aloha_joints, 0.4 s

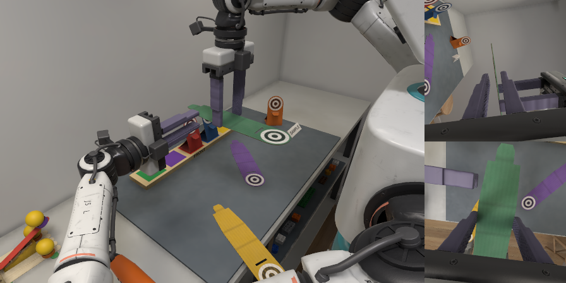R joints 125 15 -105 82 -56 90 63, 454 -39 1111, 0 1 -100, 0 -100 -1, 69. L joints 64 43 -67 84 -20 53 3, 519 16 1099, 0 -100 1, 1 1 100, 22. Torso joints 363. Base. Camera 102 443 1412, 54 -65 -53, -77 -64 -1
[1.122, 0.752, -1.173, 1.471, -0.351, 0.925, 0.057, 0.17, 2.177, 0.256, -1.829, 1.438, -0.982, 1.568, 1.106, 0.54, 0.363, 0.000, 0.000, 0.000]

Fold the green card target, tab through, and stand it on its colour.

[1.129, 0.707, -1.185, 1.478, -0.373, 0.875, 0.064, 0.17, 2.177, 0.256, -1.830, 1.439, -0.982, 1.567, 1.106, 0.49, 0.363, 0.000, 0.000, 0.000]
